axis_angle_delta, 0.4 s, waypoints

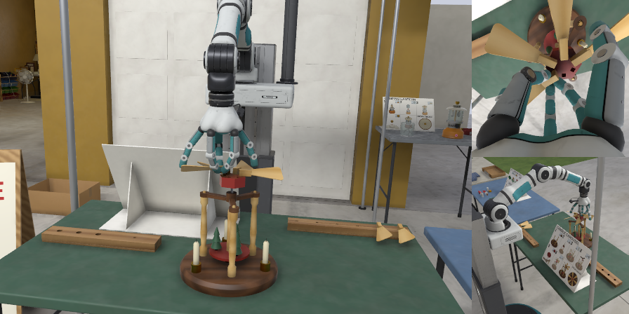R 746 59 278, -4 0 -100, 96 29 -4, 9, tips 0 -12 146, 89 -29 145, 8 10 146, -8 10 146, -89 -29 145. Base. Camera 1734 235 529, -97 -14 -22, -15 99 3

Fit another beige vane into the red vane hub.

position: -0.1 -0.1 -1.1; rotation: 0.01 0.40 -0.92 4.5; gripper: 0.0; thumb: 0.0 1.6 -1.0; index: 0.1 0.0 0.0; middle: 0.0 -1.3 -0.6; ring: 0.0 -1.2 -0.6; little: 0.0 0.0 0.0
base: 0.0 0.0 0.0
